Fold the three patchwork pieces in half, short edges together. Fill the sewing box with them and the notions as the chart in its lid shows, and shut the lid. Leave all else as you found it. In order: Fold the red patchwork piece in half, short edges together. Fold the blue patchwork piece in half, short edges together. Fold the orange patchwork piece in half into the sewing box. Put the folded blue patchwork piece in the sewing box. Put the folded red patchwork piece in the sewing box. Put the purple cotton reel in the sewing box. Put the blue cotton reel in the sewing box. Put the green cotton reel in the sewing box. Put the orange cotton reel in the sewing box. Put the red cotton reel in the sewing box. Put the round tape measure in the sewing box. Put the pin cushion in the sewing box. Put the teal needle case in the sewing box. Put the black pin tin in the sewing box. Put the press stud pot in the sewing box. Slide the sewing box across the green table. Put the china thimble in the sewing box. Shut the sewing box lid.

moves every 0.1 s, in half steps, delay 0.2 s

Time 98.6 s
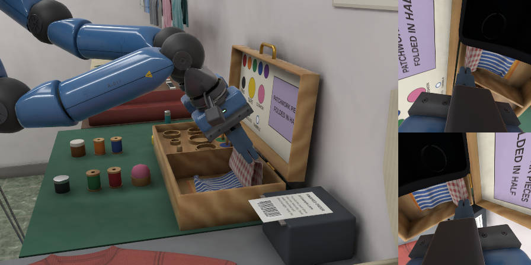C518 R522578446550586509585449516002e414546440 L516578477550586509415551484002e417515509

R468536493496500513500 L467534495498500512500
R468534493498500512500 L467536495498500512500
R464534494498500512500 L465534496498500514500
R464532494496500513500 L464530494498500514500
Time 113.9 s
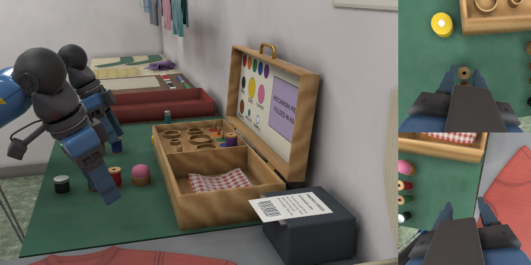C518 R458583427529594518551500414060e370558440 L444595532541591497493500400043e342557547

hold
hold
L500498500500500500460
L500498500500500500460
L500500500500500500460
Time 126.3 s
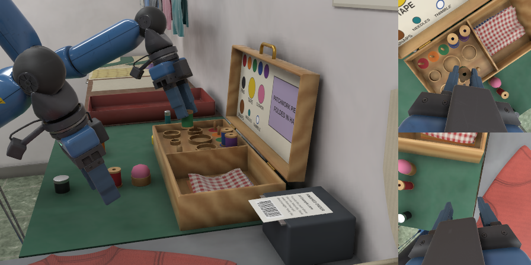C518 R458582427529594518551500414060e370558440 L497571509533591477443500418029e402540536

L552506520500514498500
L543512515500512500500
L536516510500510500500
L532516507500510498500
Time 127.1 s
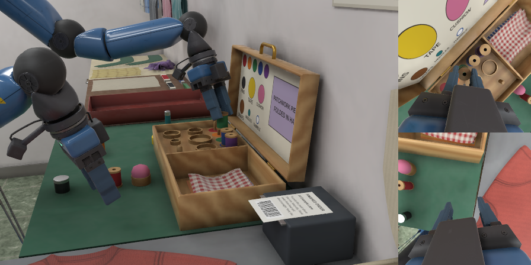C518 R458582427529594518551500414060e370558440 L514576515529591471430500428029e417527539

hold
L500502500
L500504500
L500506500
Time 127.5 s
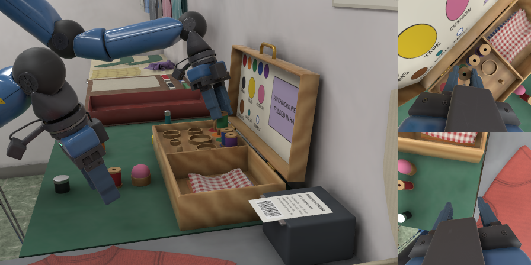C518 R458582427529594518551500414060e370558440 L513576515530591471430500428029e417528539

L500512500
L500516500
L498516500
L498516500
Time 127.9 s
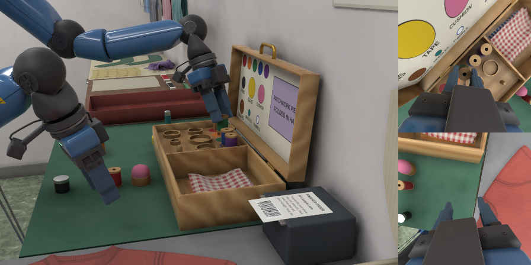C518 R458582427529594518551500414060e370558440 L514578515530591471430500428029e417528539

L500514500
L500512500
L500510500
L500510500
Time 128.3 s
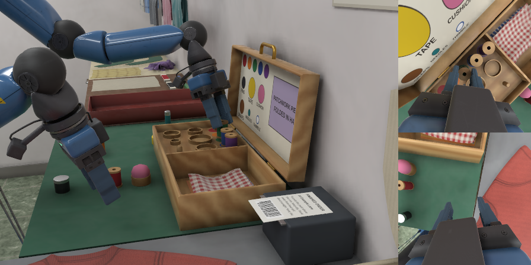C518 R458582427529594518551500414060e370558440 L514582515530591471430500428029e416528539

hold
hold
hold
L500500500500500502510
L500500500500500500509
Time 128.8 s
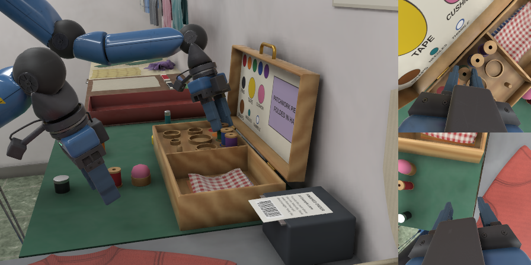C518 R458582427529594518551500414060e370558440 L514583515530591471430500428029e417528539

hold
hold
hold
hold
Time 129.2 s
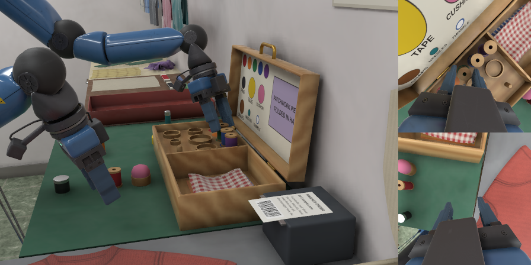C518 R458582427529594518551500414060e370558440 L514583515530591471430500428038e417528539

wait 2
L496478501
L488458504
L472462513502494500500
L451476520500488502503
L429486526500480502500
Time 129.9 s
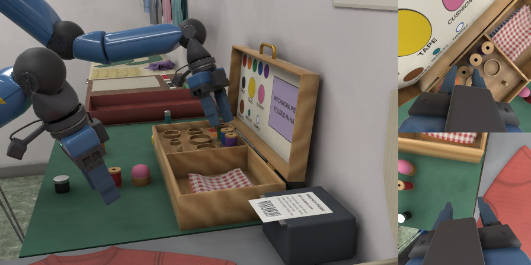C518 R458582427529594518551500414060e370558440 L512578516530591472431500428038e413531540

L412494531500472500505
L402498531500468500500
L400498531500466500500
L401498527500468500500
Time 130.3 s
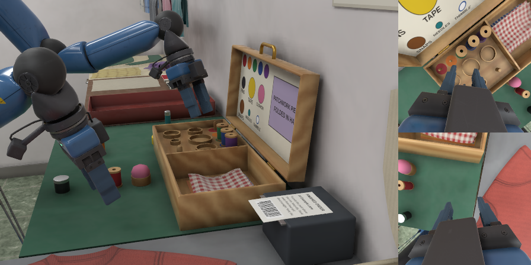C518 R458582427529594518551500414060e370558440 L495575522534591478445500417043e396545542

L401502525500470502500
L400504521500474502500
L397506515500476502500
L396512511498478502500
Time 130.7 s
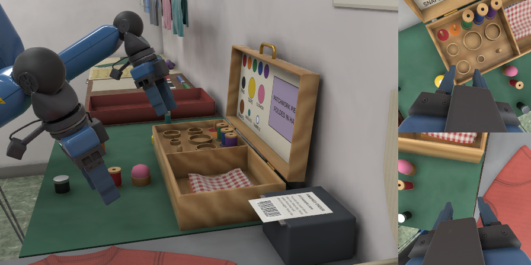C518 R458582427529594518551500414060e370558440 L474574528539591486466501406043e375554543

L398516509498480500500
L398522509500482500500
L400526507500482502500
L408534505500484502500
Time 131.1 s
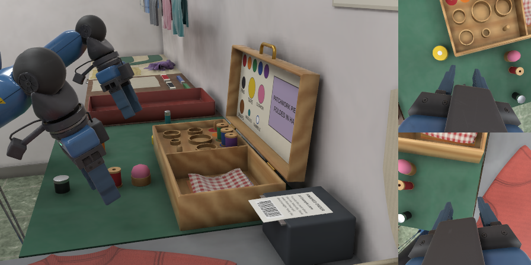C518 R458582427529594518551500414060e370558440 L451577530541591492481500402043e352557545

L417540504500486500500
L450540502500492500500
L484534501
L502532500
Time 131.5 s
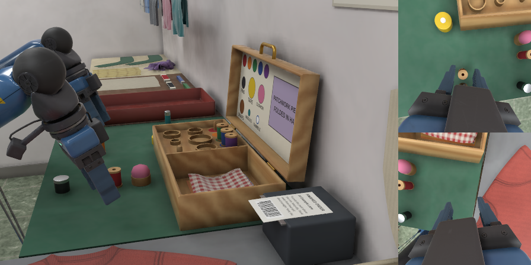C518 R458582427529594518551500414060e370558440 L432585531541591497493500400043e333556549

L504534499
L504534499
L504532499
L502520500
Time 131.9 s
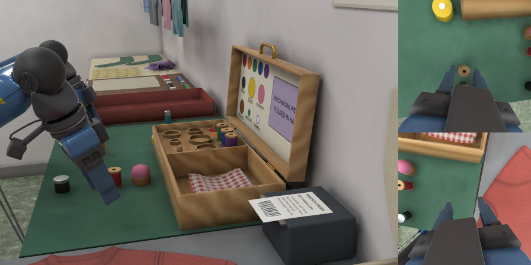C518 R458582427529594518551500414060e370558440 L432592531540591497493500400043e332556550

hold
hold
hold
L500500500500500500460
